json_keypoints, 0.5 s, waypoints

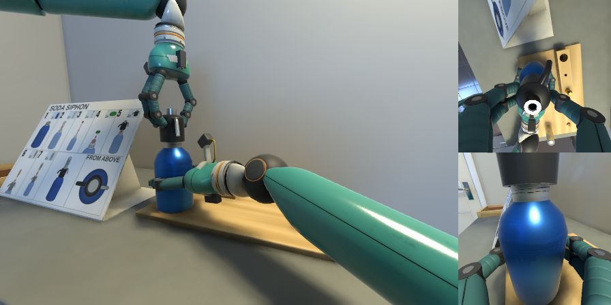R 512 312 79, 26 95 -17, 96 -27 0, 72, tips 0 -45 145, 12 43 146, -12 45 146. L 513 309 207, -1 1 -100, 97 -23 -1, 43, tips 0 29 145, 12 -31 146, -12 -31 146. Base. Head 23 8. Camera 187 36 196, 91 39 -15, 39 -92 0
{"right": {"points": [480.9, 197.8, 99.5, 468.0, 323.9, 78.3, 556.7, 299.5, 78.8], "thumb": [0.0, -45.2, 145.3], "index": [11.5, 43.0, 146.4], "middle": [-11.5, 44.7, 146.1]}, "left": {"points": [514.1, 308.2, 327.3, 543.8, 301.9, 207.0, 482.6, 316.5, 207.5], "thumb": [0.0, 29.4, 144.9], "index": [11.5, -30.6, 145.9], "middle": [-11.5, -30.6, 146.2]}, "base": [0.0, 0.0, 0.000], "head": [0.403, 0.146]}

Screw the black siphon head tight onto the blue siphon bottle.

{"right": {"points": [480.8, 197.9, 99.4, 475.2, 322.0, 78.5, 549.4, 301.5, 78.8], "thumb": [0.0, -12.8, 138.5], "index": [11.5, 16.7, 142.3], "middle": [-11.5, 17.1, 142.1]}, "left": {"points": [513.0, 305.4, 326.8, 520.5, 283.9, 206.6, 504.7, 329.1, 207.0], "thumb": [0.0, 0.4, 133.9], "index": [11.5, -7.0, 139.3], "middle": [-11.5, -5.6, 139.2]}, "base": [-0.1, 0.0, 0.000], "head": [0.401, 0.146]}
